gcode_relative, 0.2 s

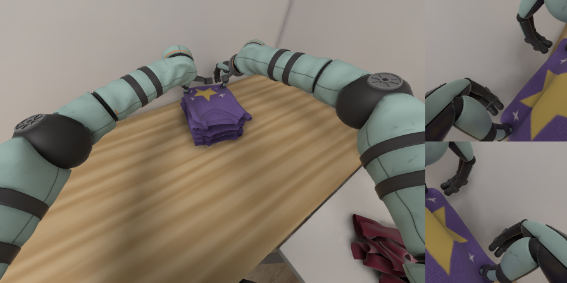R 804 -131 86, 22 9 -97, 91 35 24, 23, tips 13 21 105, 18 57 105, 3 57 105. L 776 3 85, 24 1 -97, -97 -5 -24, 23, tips 13 -21 104, 18 -57 105, 4 -57 105. Base. Head -8 33. Camera 243 -13 426, 62 -12 -78, -13 -99 4

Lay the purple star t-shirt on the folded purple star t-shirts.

T1 G91 G1 X-1.3 Y-0.4 Z0.5 A0.0 B0.0 C0.0 S24.3
T2 G91 G1 X-1.8 Y-0.7 Z0.1 A0.0 B0.0 C0.0 S22.4
